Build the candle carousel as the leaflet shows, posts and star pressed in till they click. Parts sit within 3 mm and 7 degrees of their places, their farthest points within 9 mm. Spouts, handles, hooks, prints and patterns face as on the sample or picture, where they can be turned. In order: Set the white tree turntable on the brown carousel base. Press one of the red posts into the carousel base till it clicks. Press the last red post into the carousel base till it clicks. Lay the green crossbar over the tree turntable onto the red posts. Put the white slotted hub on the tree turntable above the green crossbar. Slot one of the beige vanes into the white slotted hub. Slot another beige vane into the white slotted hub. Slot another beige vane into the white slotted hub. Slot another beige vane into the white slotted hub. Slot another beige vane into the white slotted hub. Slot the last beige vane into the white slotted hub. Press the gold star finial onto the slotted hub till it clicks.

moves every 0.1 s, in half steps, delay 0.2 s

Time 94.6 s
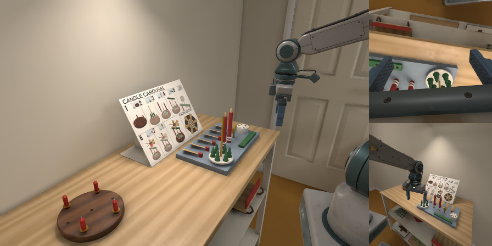C523 R580580439500600500466500406110e644496384

hold
B505500494
B516500480
B531499461
R496502502 B544498445
B551497437
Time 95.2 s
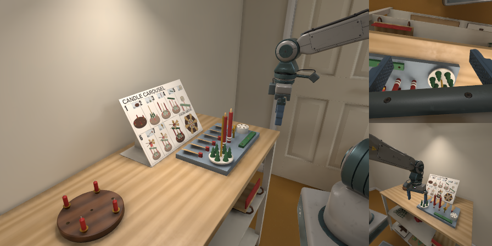C523 R579580443499600500462500408110e640496385

R501500502 B550497439
B542498448
B529499465
B514499484
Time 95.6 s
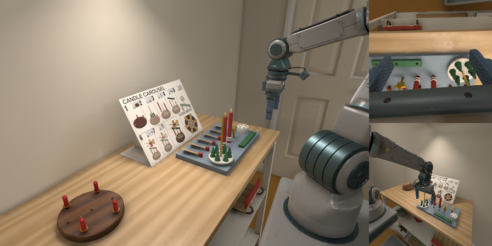C523 R579580456500600500446500416110e629496388

R501500497
hold
hold
R498500501
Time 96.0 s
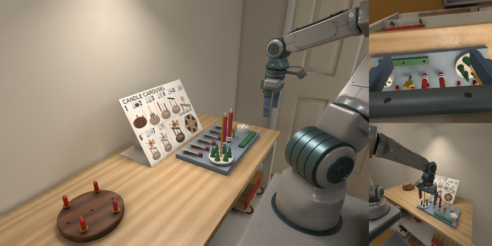C523 R579580458499600500444500417110e627496389

hold
hold
R490490499 B500500500
R476482497500500500460
R446480493500500500460
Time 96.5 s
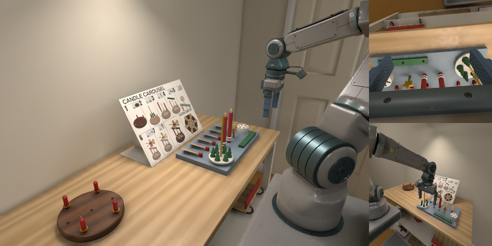C523 R578580458499600500444500417110e626496389

R416486489500500500460
R393490488500500500470
R383492487
R382492485
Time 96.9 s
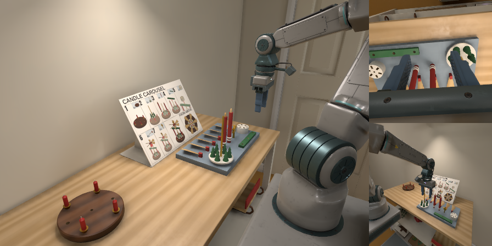C523 R562577456500600500444500417040e618492393

R385494486501500502500
R397498488
R419502490
R453510494
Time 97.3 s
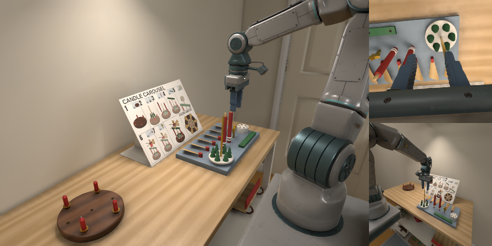C523 R539576453500600500444500417040e604489400

R480516497
R496512500
R500506500
R500502500
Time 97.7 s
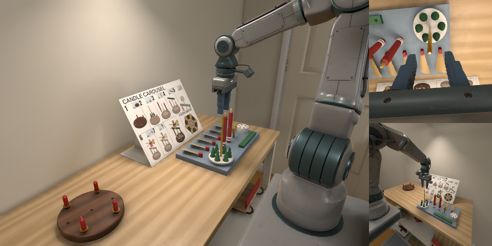C523 R532578452499600500444500417040e599489403

hold
hold
R503516501
R504534500
R503552501
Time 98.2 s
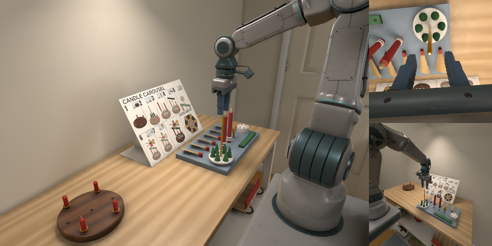C523 R532578452499600500444500417040e600489404

R500558500
R500548500
R500532500
R500514500502500499500
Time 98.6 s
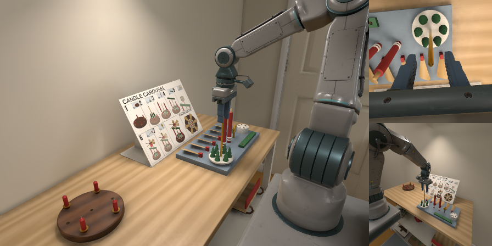C523 R533589452499600500444499417040e599491409

hold
hold
R502500499500500500460
hold
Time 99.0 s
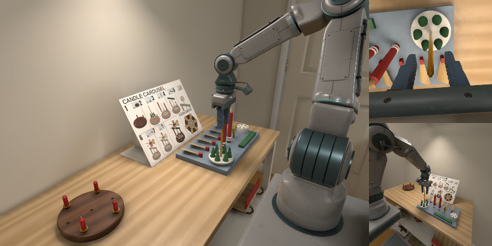C523 R533592452500600500444500417040e598492410

R500500500
hold
hold
hold
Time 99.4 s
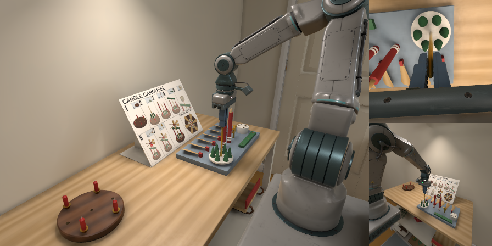C523 R533592452500600500444500417007e598492410

R500484500
R497470499
R483462489
R462466477500502500500
R430474456500504500500
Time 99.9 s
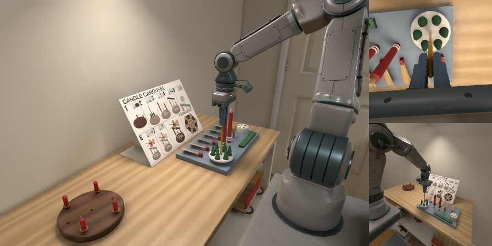C523 R533588452500600500444500417007e598490407

R403484439500504500500
R388488429500504500500
R385490428501506502500
R388490429501506502500
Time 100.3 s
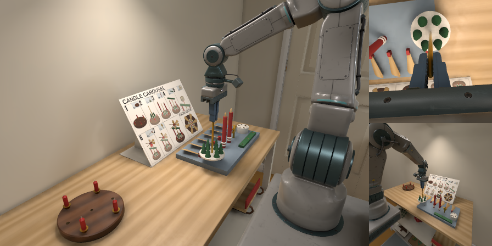C523 R517583442500600500442500419007e586487407

R388490429499506503500
R385488428498506501500
R387488427498506501500
R387490427501506502500
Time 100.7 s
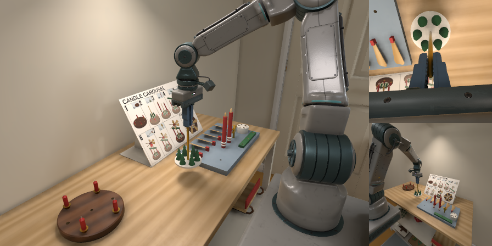C523 R493581427500600500438500421007e570488409

R387490427501508502500
R387490427501508502500
R387490427501506502500
R387490427498506501500
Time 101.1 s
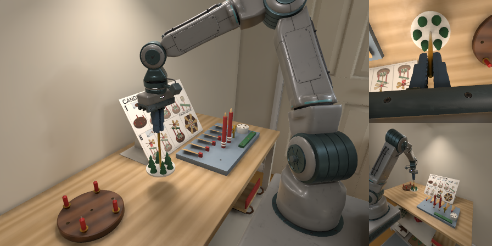C523 R470579412500600501434500425007e551493412

R391490430498506501500e398550501
R408492441e415546499
R428494453501502502500e432540496
R439494460501502502500e438552511
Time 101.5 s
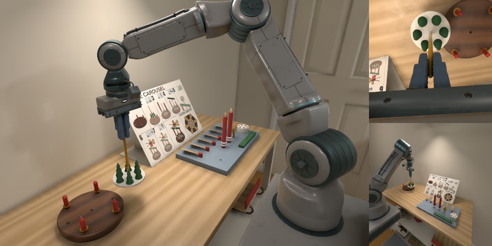C523 R449577399500600500431500428007e534500412

R446498459e429596546
R457500471e430632568
R475500491498504501500e454604553
Re483546523
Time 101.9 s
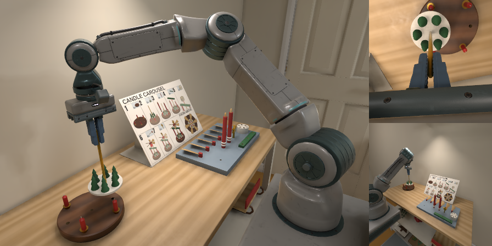C523 R436576389500600501430501428007e519513415

hold
R502498499
hold
hold
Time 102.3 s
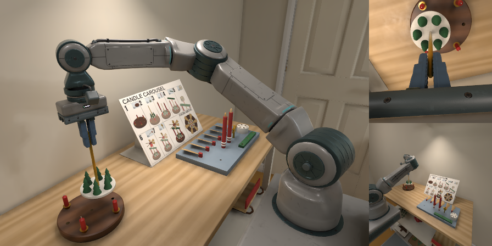C523 R432576388499600500429500430007e513526422

hold
R508492507
R518484513
R526478518
R528476519
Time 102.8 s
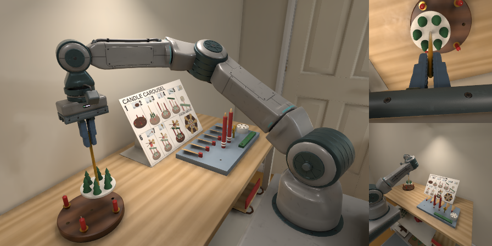C523 R433575389499600500429500430007e515525423

R526478518
R522482515
R513488507
R504496503
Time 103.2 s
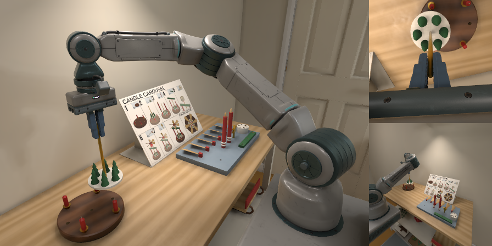C523 R438571393499600500429500430007e520522425

hold
hold
hold
R501496502
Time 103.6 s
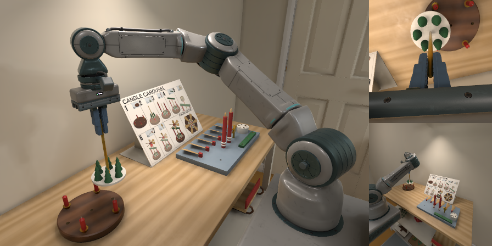C523 R440570393499600500429500430007e521521426

R506488506
R511476512
R516466516
R523454521
R531444524e536466499
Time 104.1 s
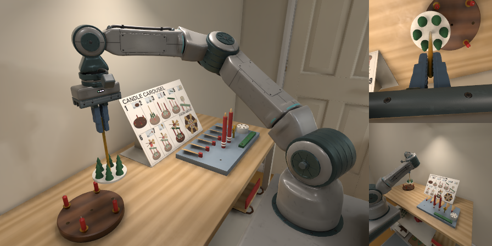C523 R441567395499600500429500430007e523520426

R538434527e545458494
R545426528e550454491
R550420525e555452488
R559416520e560446481
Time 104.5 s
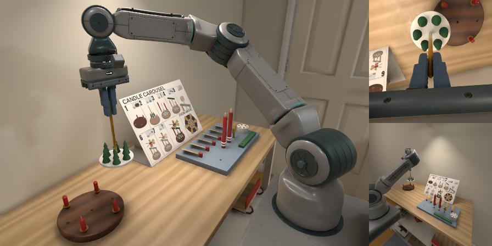C523 R447556400499600500429500430007e529514426

R565416514e565442473
R567418506500498500500e568440465
R566424496500496500500e567440456
R564432488e566442445
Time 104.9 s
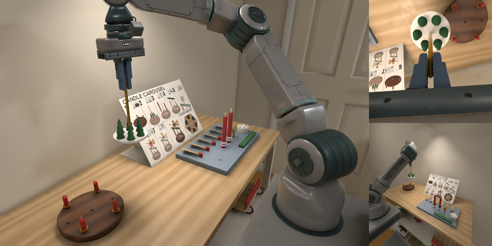C523 R460537404499600500429500430007e546500420

R559444479501496497500e561444437
R553456471501494497500e556446428
R542468465e551450419
R534482466500496500500e544456410
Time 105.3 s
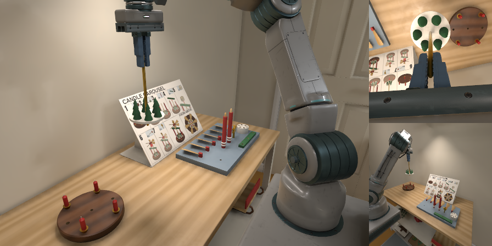C523 R472525402499600500431500428007e556491411

R523492467e533462402
R516502471500498500500e521468397
R511506474500498500500e510474394
R507510480e501482394
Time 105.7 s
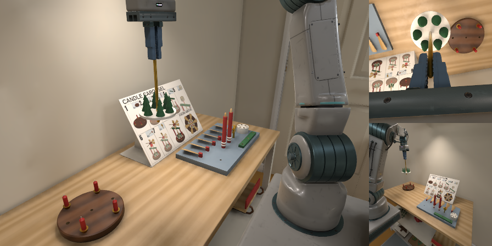C523 R480521394500600500433500426007e566480387

R504506486e493488408
R501504493e488494424
R499506494e490498457
R500510491e501500493
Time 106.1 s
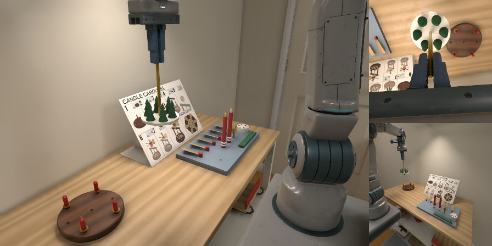C523 R481523390500600500434500425007e565477368

R501514490500498500500
R501518490
R499524485
R495528482e496500489
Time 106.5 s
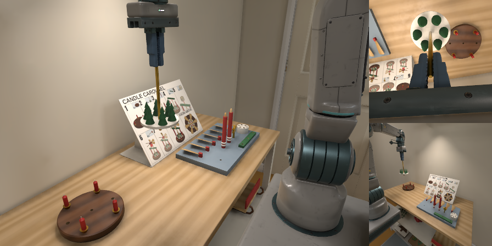C523 R481525388500600500434500425007e566477369

R492534486
R492544490500502500500
R491550491499502498500
R490548494499502498500
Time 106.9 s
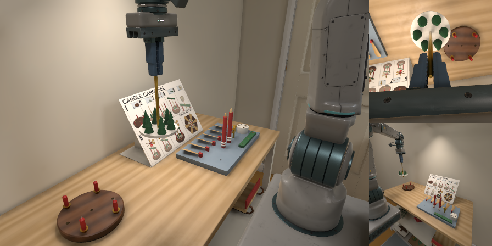C523 R480531385500600500434500425007e565477367

R490550499500504500500
R491550500
R493550504500504500500e487502498
R493550504500504500500e487502501
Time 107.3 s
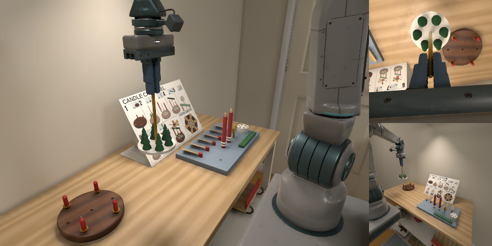C523 R477542384500600500433500426007e562477364

R493552508500506500500e485502501
R495548507
R497538506500504500500
R497530504
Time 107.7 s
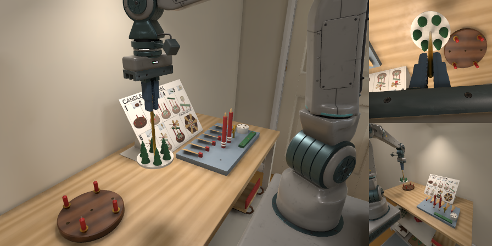C523 R476552385500600500430500428007e559478364

R500524504500502500500
R500516504500502500500
R501508502
hold
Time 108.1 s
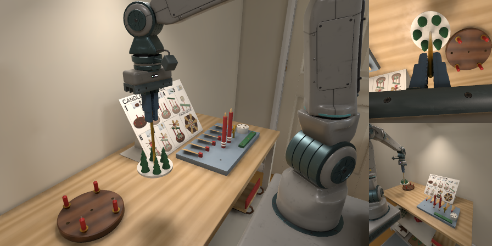C523 R476559386500600500429500429007e557478364

R500500500
hold
hold
R484504500
R465508499
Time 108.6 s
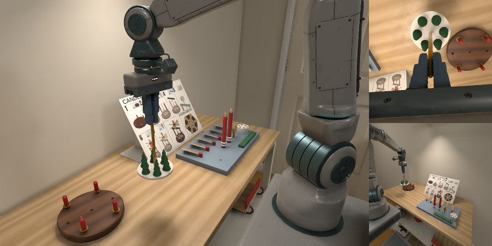C523 R476559386500600500429500430007e557478364

R434516495
R406522495501500502500
R387528494
R380530493
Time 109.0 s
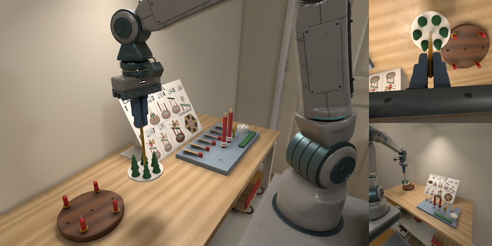C523 R463562386500600500429500430007e544481360

R378532494
R380534493501502502500
R394542494
R416546496
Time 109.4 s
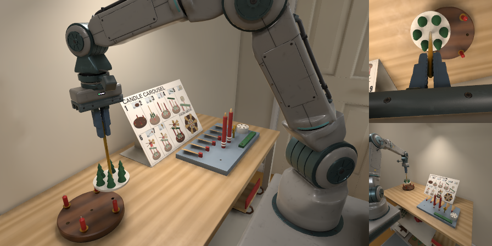C523 R438569384500600500428500430007e520494357

R451540497
R481530499
R497516499
hold
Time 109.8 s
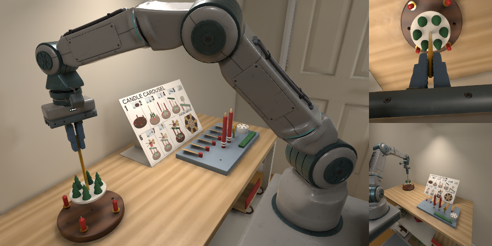C523 R426578384500600501428500431007e509503358

R500502500
hold
hold
hold
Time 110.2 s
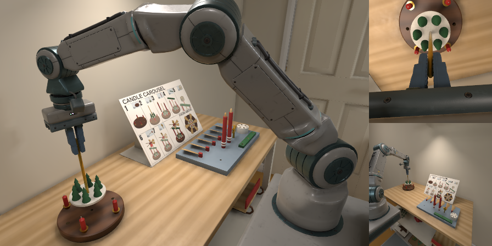C523 R426579384499600501428500431007e508503357

hold
R501516502
R501532502
R500540500498498501500
R500536500
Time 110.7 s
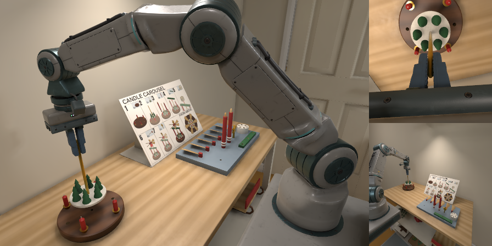C523 R426582384499600501428500431007e508503357

R500528500500500500500
R502524499
R500522500
R501522502
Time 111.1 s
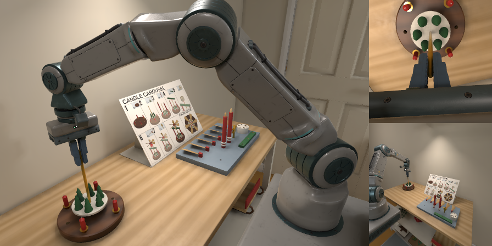C523 R426589384499600500428500430007e506505357

R501514502
hold
hold
R500500500500500500527
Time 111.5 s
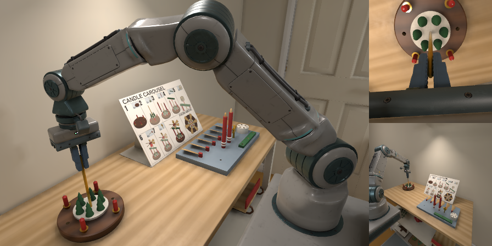C523 R426591384499600500428499430007e506505357

hold
hold
hold
hold
